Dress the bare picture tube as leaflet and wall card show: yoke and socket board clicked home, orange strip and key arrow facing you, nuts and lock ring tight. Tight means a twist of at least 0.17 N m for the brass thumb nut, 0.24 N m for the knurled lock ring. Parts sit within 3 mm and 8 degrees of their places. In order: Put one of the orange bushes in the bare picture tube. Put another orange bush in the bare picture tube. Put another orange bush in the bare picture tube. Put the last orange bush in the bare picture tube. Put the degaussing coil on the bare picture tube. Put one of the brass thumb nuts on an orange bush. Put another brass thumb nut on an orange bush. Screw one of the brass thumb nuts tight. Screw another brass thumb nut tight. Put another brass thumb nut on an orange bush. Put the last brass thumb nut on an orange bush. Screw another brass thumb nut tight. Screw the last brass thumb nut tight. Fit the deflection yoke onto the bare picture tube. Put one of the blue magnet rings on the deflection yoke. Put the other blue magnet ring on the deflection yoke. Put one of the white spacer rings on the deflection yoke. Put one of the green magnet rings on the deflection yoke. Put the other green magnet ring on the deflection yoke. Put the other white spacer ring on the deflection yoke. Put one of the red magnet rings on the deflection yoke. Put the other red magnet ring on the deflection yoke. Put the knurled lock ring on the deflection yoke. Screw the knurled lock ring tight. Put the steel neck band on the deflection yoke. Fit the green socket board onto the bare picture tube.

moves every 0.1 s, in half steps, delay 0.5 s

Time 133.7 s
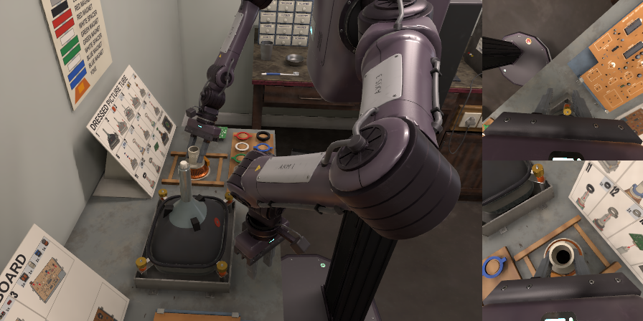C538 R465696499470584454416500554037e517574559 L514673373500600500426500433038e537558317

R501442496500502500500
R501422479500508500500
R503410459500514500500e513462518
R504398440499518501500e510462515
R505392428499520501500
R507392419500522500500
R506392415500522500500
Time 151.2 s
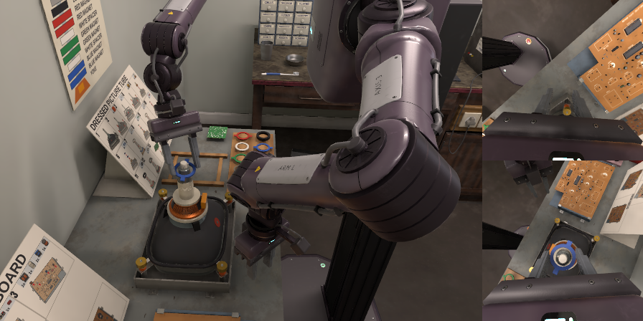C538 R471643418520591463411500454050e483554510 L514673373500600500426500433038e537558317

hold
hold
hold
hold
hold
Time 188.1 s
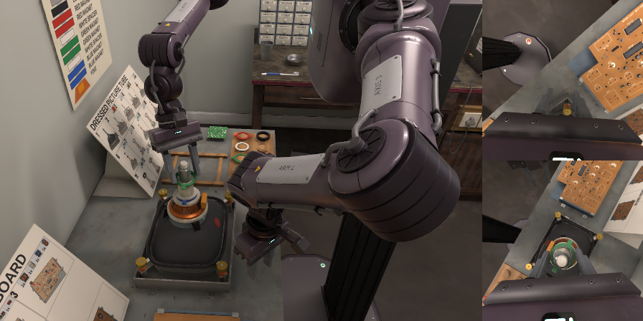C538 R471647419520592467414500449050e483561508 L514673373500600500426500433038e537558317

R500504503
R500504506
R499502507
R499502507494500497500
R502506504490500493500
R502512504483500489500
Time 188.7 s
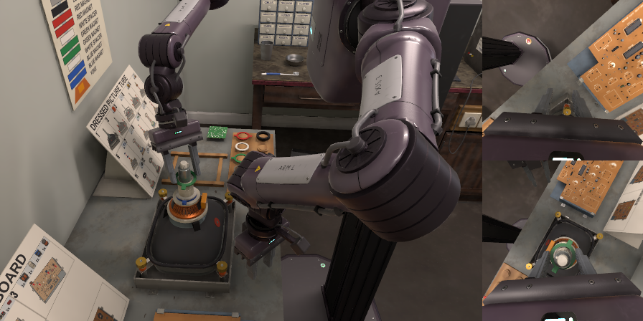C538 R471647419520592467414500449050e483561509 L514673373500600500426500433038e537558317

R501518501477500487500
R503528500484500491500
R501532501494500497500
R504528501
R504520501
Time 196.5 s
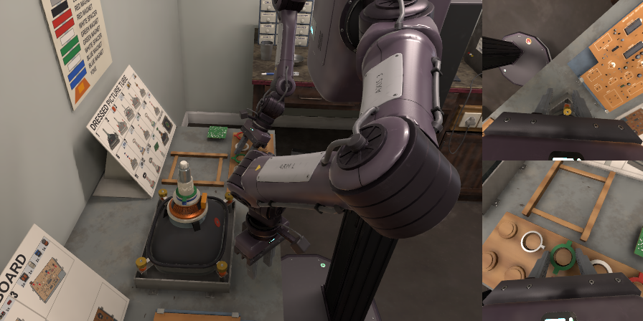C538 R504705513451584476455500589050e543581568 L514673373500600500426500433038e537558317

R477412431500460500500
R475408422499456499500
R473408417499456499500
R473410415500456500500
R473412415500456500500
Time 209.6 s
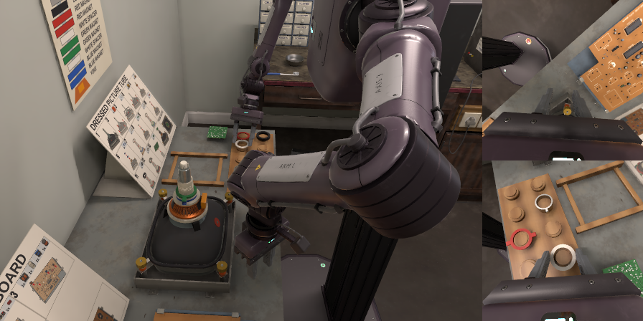C538 R506700530483584448405500531051e544568572 L514673373500600500426500433038e537558317

R470428403500492500500
R471430402500492500500e470502494
R471430402500494500500e460506490
R470432401500494500500
R471434399499494499500
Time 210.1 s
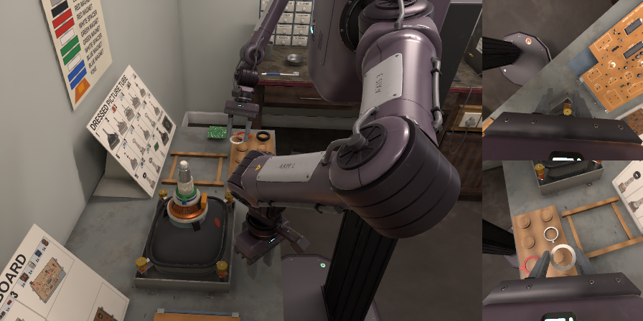C538 R499682510486584448403500526051e545562574 L514673373500600500426500433038e537558317

R471434399499492499500
R470434398500492500500
R470436398500494500500
R470438398500494500500
R470438398499492501500e410502435
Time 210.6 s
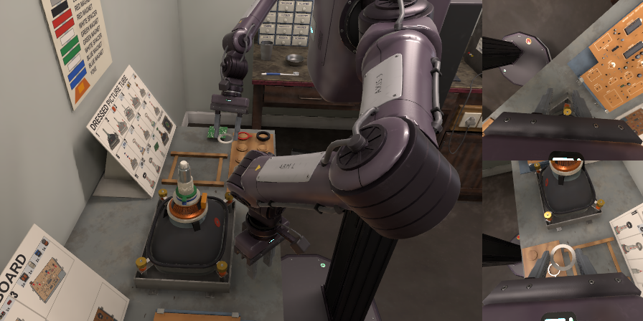C538 R490663483489584447402500520051e534565571 L514673373500600500426500433038e537558317

R468440396499494501500
R468444396500494500500
R470450398501494501500
R471456402500494500500
R476470417499494501500
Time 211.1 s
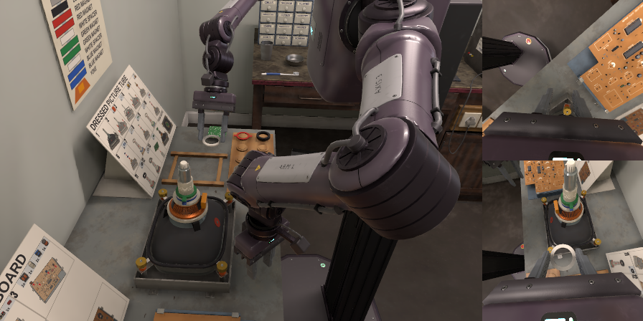C538 R481645454493584446401500513051e511569557 L513673373500600500426500433038e537558317

R481486436499496501500
R490504464
R497512486
R501510499
hold
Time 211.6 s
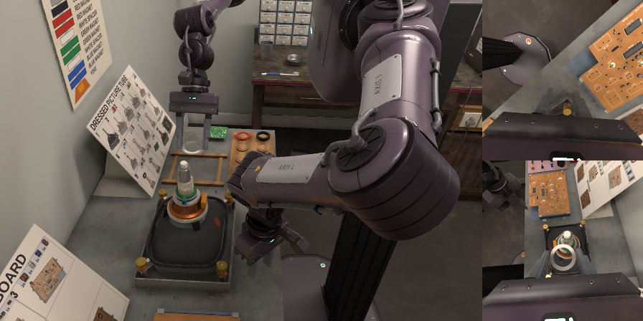C538 R472632426497584446400500507051e492568533 L513673373500600500426500433038e537558317

hold
R501498501500498500500
hold
hold
hold
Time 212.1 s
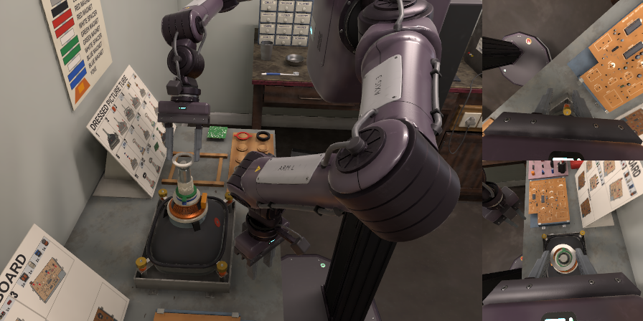C538 R470633418497584446400500506051e490569528 L514673373500600500426500433038e537558317

hold
hold
R503498506
hold
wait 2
R501508501506500500500
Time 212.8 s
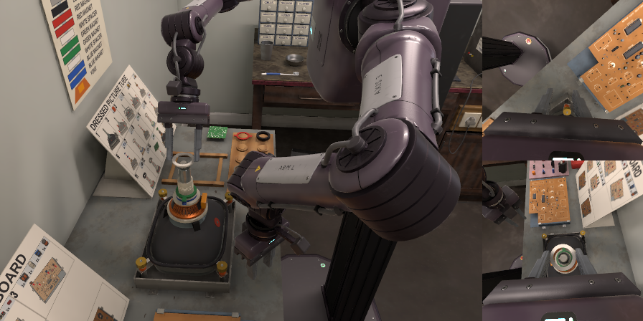C538 R470633418497584446400500505051e490569528 L514673373500600500426500433038e537558317

R500518500511500500500
R500528500516500501500
R500536500516500501500
R503540500514500500500
R504538501511500500500
R503532503508500500500
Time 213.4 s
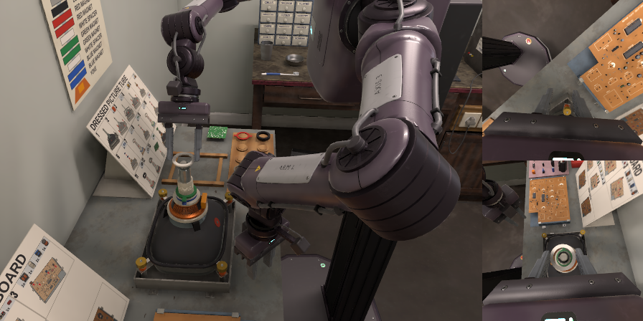C538 R470635418498586448400500505051e489568525 L514673373500600500426500433038e537558317

R503522503506502500500
R503510503
hold
hold
R501500501
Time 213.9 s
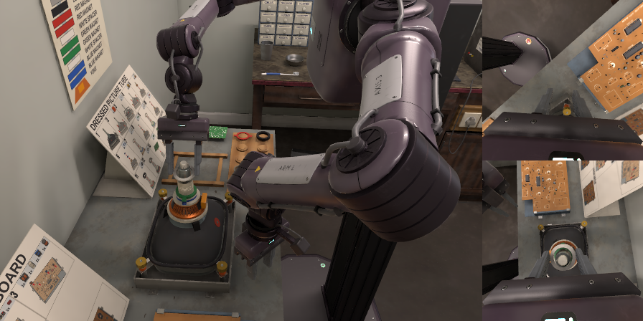C538 R470644418498591459400500505051e487569518 L514673373500600500426500433038e537558317

R502502504
R503502506
R503502508
R502502507494500500500
R502504504487500502500
R503510503479498502500
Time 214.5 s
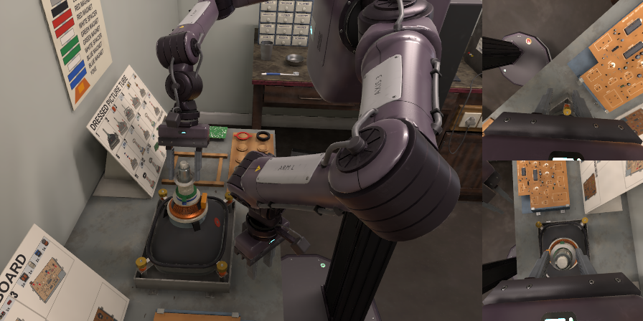C538 R470647418498592461400500505051e487570516 L514673373500600500426500433038e537558317

R501516501475498501500
R501520501480500501500
R501524501
R501522501
R503518500
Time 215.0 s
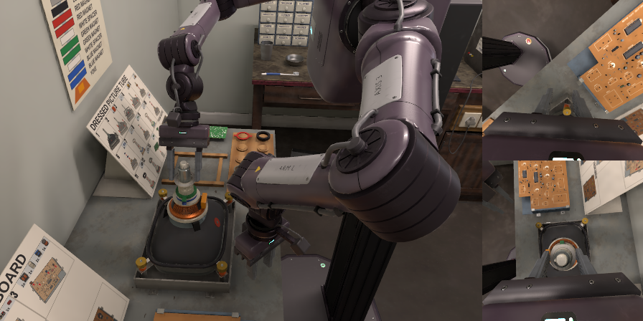C538 R470649419497589455400499505051e489573523 L514673373500600500426500433038e537558317

hold
hold
hold
R502498504500500500510
hold
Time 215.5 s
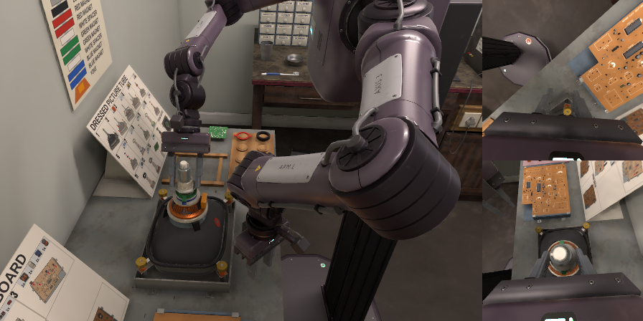C538 R470655418497584446400500505051e492578526 L514673373500600500426500433038e537558317

hold
R501500501
hold
hold
hold
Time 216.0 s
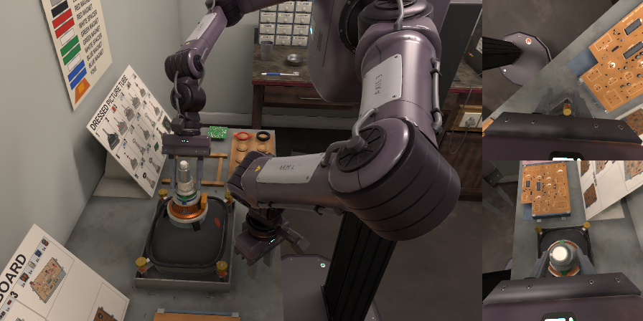C538 R470656419497584446400500505051e492578526 L514673373500600500426500433038e537558317

hold
R503496514
R502492530
R503488555
R508488576500502500500
R520502581500510500500
R532522580500520500500
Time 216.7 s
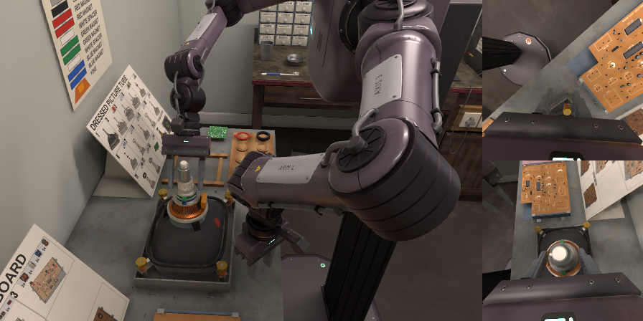C538 R470656419497584446400500505061e493578527 L514673373500600500426500433038e537558317

R547540585500530500500
R557550592500534500500
R562556594500534500500
R564558596499536501500
R565558594499536501500
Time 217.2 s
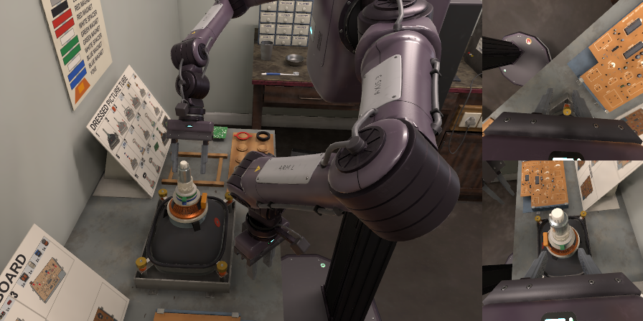C538 R472655436494584446401500511061e502576544 L513673373500600500426500433038e537558317

R564558593500534500500
R564556593500534500500
R564554593499536501500
R565554594499536501500
R565554594500536500500
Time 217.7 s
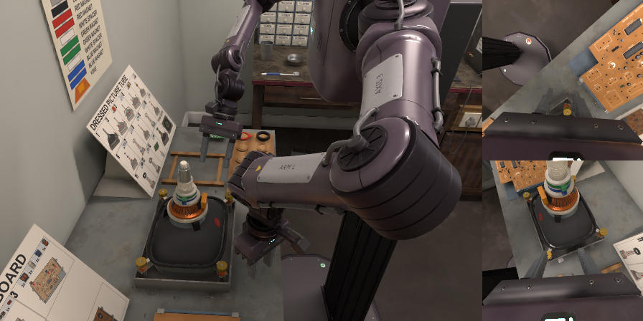C538 R486668459479584450408500539061e521578560 L514673373500600500426500433038e538558317

R564550596501536501500e529498508
R565546594501534501500
R558538584499530501500
R550530572499526501500
R534518551501520501500
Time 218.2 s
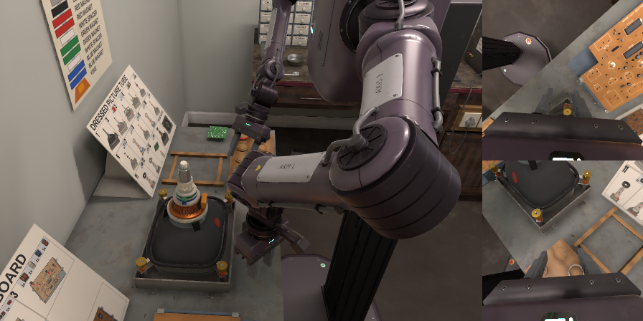C538 R506685488462584461428500570061e543575570 L514673373500600500426500433038e537558317

R522510532501512501500
R510504512
R503500503
hold
hold
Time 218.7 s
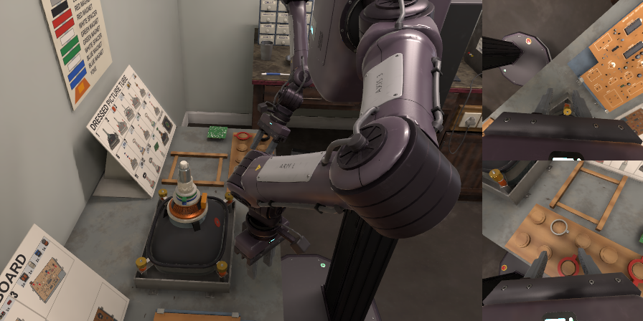C538 R521696509453584472450500586061e548575571 L514673373500600500426500433038e537558317

hold
hold
R503500497
R501500496
hold
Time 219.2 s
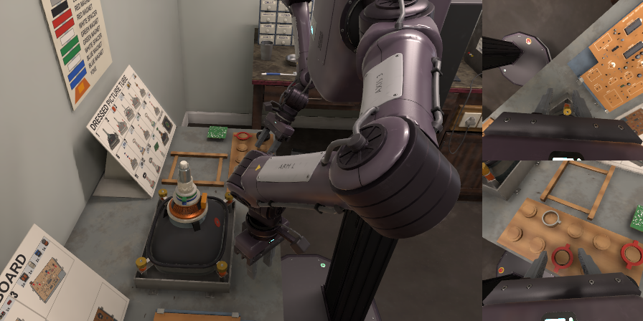C538 R523697514451584475454499589061e549576571 L514673373500600500426500433038e537558317

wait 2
R503508500
R503516500
R503522500
R503526500
R503524500
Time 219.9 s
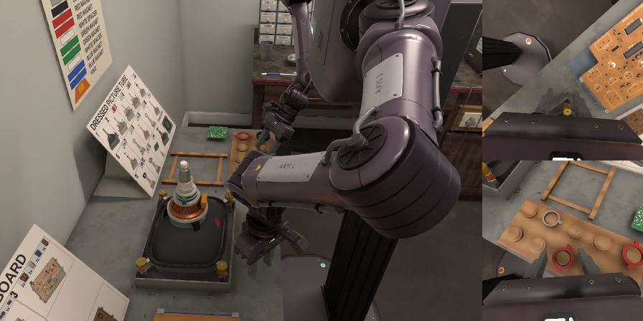C538 R523697513451584475454499589061e549576571 L514673373500600500426500433038e537558317

R503520500
R500512500
R500504500
hold
R503498500500500500482
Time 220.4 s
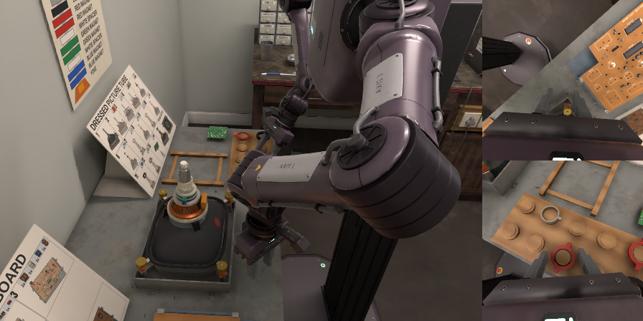C538 R523703513451584475454499589061e548581568 L514673373500600500426500433038e537558317

hold
hold
hold
hold
hold
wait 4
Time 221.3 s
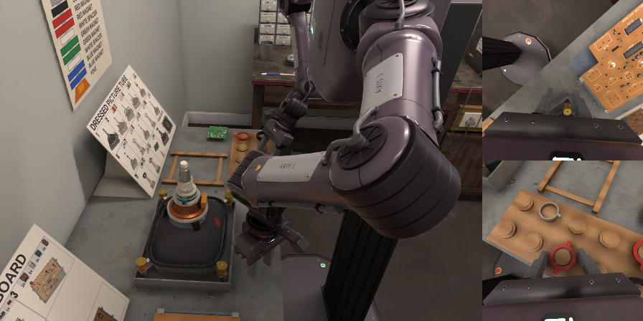C538 R523705513451584475454499589061e548582568 L514673373500600500426500433038e537558317

R501496499
R501490499500500500490
R501482501
R500474500500498500500
R494458486500490500500
R485442469500480500500
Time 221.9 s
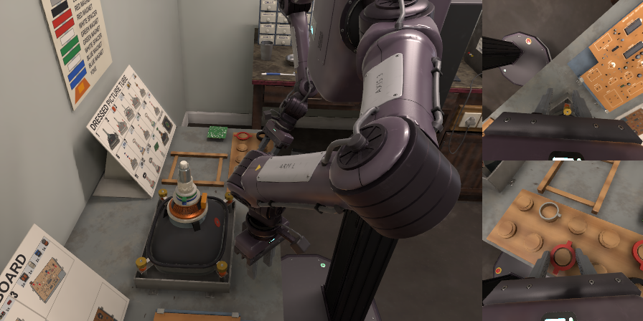C538 R523705513451584475454499589051e548582568 L514673373500600500426500433038e537558317

R473424450500468500500
R465412432499460499500
R459408421499456499500
R458408416500456500500
R456408415500456500500
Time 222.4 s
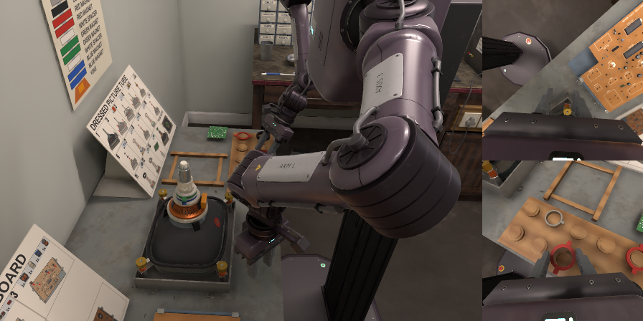C538 R522695510453584472447499585050e548574571 L514673373500600500426500433038e537558317

R455412414499456499500
R453416412499456499500
R452418411500456500500e426516483
R450420410500456500500e404522471
R449424408501456499500
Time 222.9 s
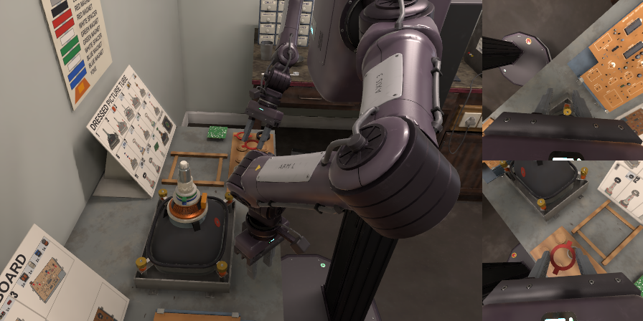C538 R511673491467584457421499561050e549563574 L514673373500600500426500433038e537558317

R452430405501456499500
R449432403500456500500
R446440400500456500500
R446448397500456500500
R446460397500458500500
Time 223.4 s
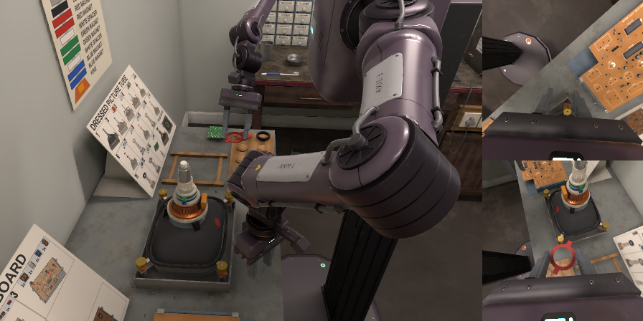C538 R496648464490584446402500519050e528566568 L513673373500600500426500433038e537558317

R446472400500460500500
R455490414500466500500
R465504432499472501500
R477510457499482501500
R488510478500490503500
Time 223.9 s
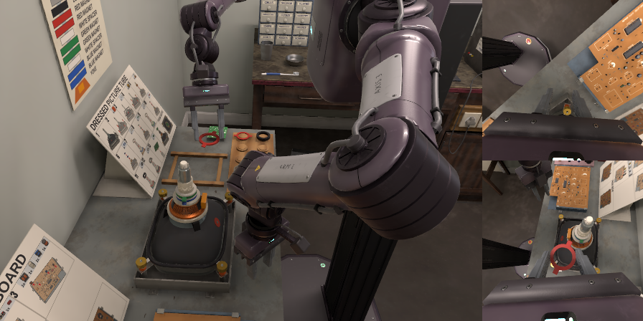C538 R480633435513584447403500476050e496566542 L513673373500600500426500433038e537558317

R496504493
hold
hold
hold
hold
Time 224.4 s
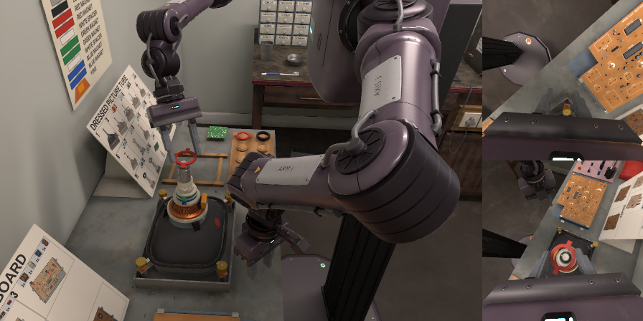C538 R471633419525584452411501455050e486564520 L513673373500600500426500433038e537558317

hold
R502500504
R503500506
hold
R503498503500498500500
hold
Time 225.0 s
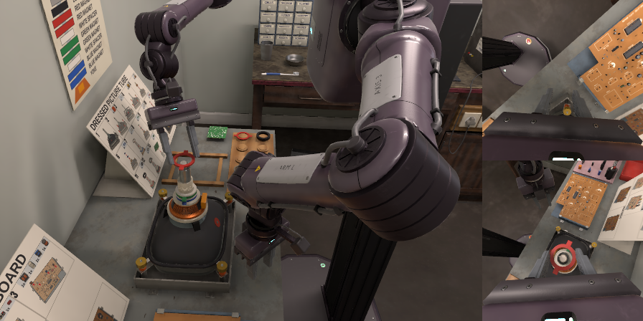C538 R471633418524584452411500454050e485563518 L514673373500600500426500433038e537558317

hold
R500508503504500501500
R500516503510500504500
R501528501513500507500
R504536501513500509500
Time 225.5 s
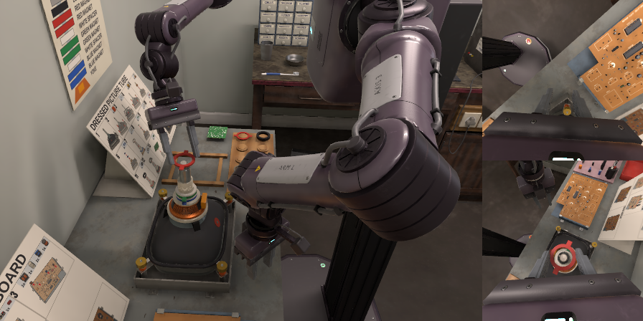C538 R471633418525584452411500454050e485563518 L514673373500600500426500433038e537558317

R504540501512500508500
R501538501510502507500
R503530503507502504500
R503520503506500503500
R503510503
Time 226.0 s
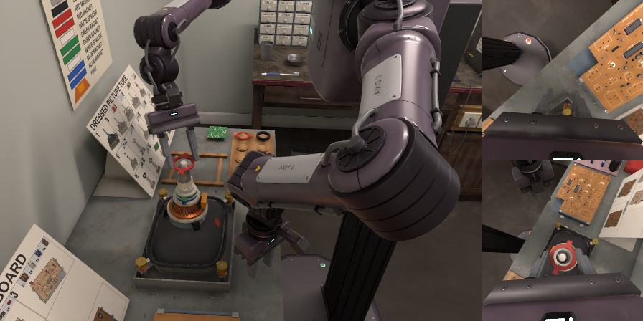C538 R470638418522589459412500453050e484563514 L514673373500600500426500433038e537558317

hold
hold
hold
hold
hold
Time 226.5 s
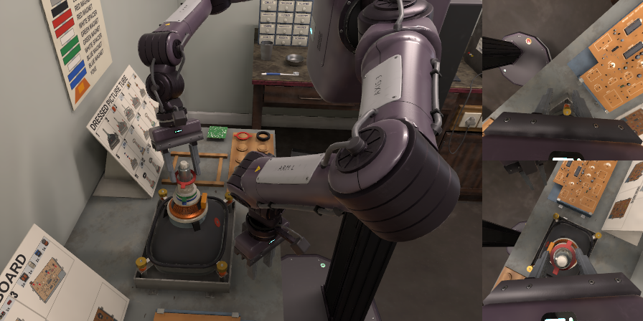C538 R471647418518592466411500454050e484565509 L514673373500600500426500433038e537558317

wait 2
R503500503
R502502504
R500504506
R499502507499500499500
R500502506494500497500
R502506504489500495500
R503514503481500491500
R503522500477500489500
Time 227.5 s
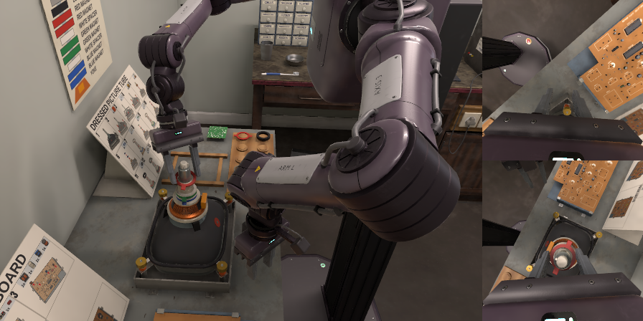C538 R471648418518592466411500454050e484565509 L514673373500600500426500433038e537558317

R501526501483500492500
R503524503
R504514501
hold
hold
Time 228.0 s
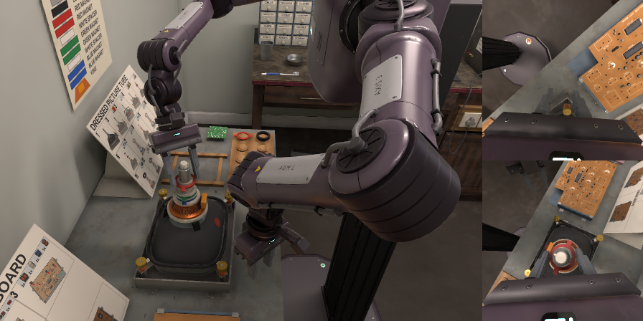C538 R470650419523587456411500454050e485568513 L514673373500600500426500433038e537558317

hold
R502498504500500500510
hold
R501498501
hold
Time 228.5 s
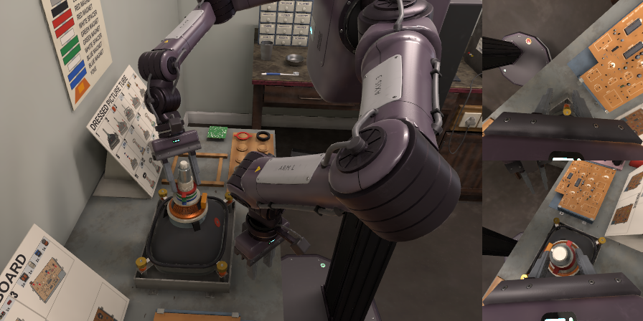C538 R470655419525584452411500454050e487572515 L514673373500600500426500433038e537558317

hold
hold
hold
hold
R496496513
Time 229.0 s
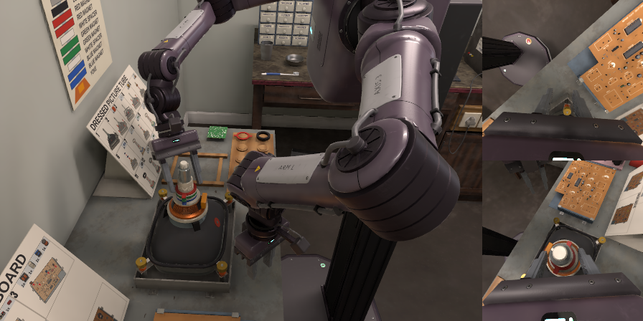C538 R470655419525584452411500454060e487572515 L514673373500600500426500433038e537558317

R488494527
R479488549
R471486569500502500500
R484496578500512500500
R504510583500524500500
R524524597500534500500
R535532609499540501500
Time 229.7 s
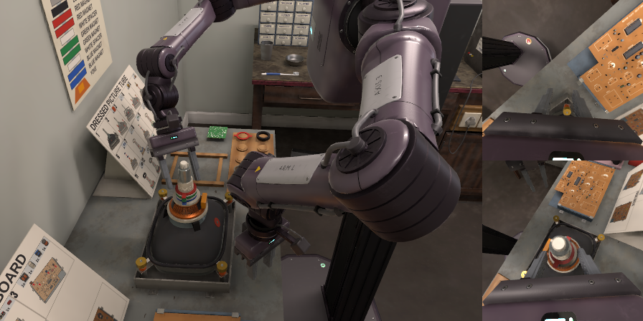C538 R467653424525584452411500454060e487571519 L514673373500600500426500433038e537558317

R539536613499542501500
R539536613500542500500
R540538612500542500500
R542540613500542500500
R543542612500542500500
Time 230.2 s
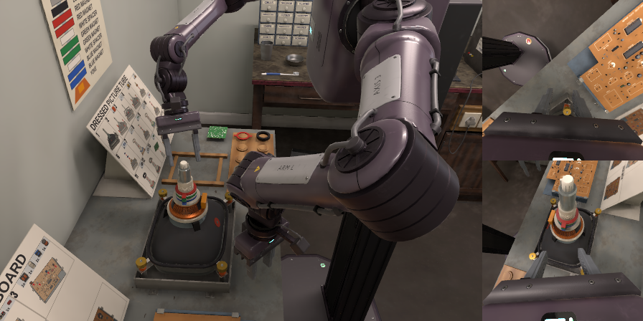C538 R469658450512584447403500477060e500572544 L513673373500600500426500433038e538558317

R543542609500542500500
R545542610500542500500
R543542612500542500500
R542542610499542501500
R542544610499542501500
